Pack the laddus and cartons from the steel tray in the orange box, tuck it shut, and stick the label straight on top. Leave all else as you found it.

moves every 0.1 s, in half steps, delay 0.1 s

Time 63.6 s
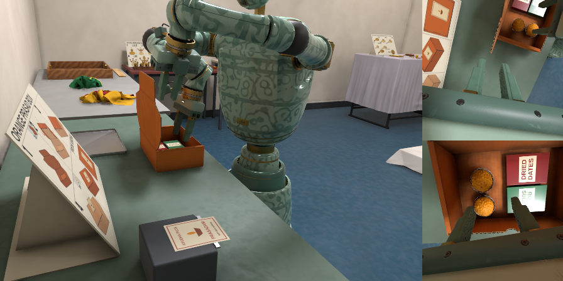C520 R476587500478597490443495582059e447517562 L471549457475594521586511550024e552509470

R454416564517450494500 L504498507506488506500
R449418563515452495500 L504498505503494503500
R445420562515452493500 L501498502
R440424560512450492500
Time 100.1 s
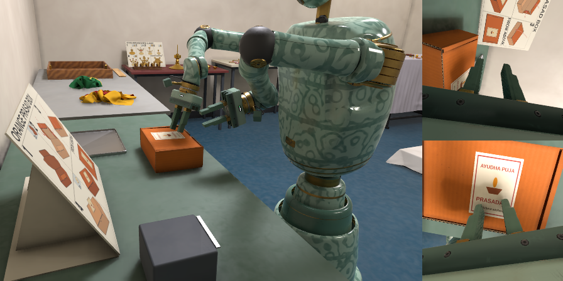C520 R472586510473592474431500572030e493515593 L494569484411527465474404490030e527513446

R477434552490500509500e532476572
R470432563487500513500e542482583
R469432567487500513500
R471436564487500513500
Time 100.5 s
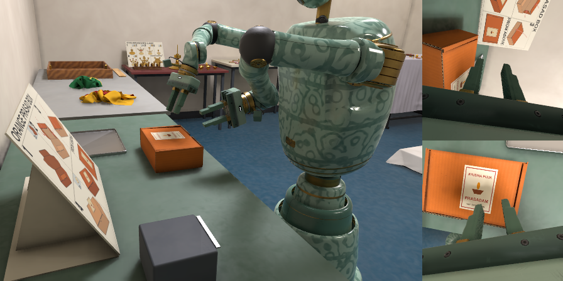C520 R467572522466588467431500572030e500510607 L494569484410527465474404490030e527513446

R477450552490500509500
R484464535494500506500
R491482518
hold
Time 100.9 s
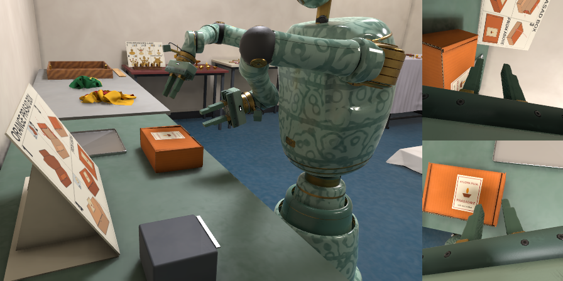C520 R462562531460583461431500572030e508510620 L494569484410527465474404490030e527513446

R500498500
hold
hold
hold
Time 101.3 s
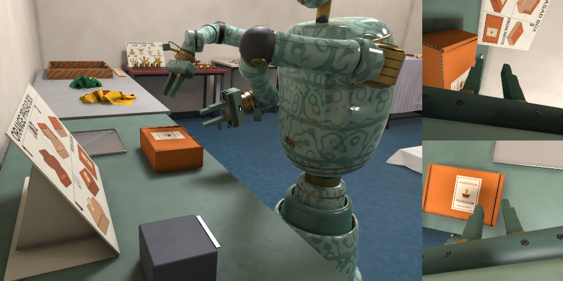C520 R462562532460583461431500572030e509510621 L494569484410527465474404490030e527513446

hold
hold
hold
hold
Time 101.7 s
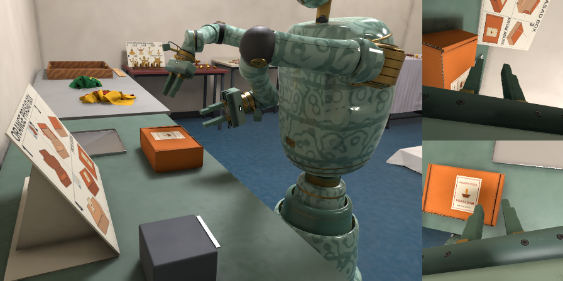C520 R462562532460583461431500572030e509510621 L494569484410527465474404490030e527513446

done
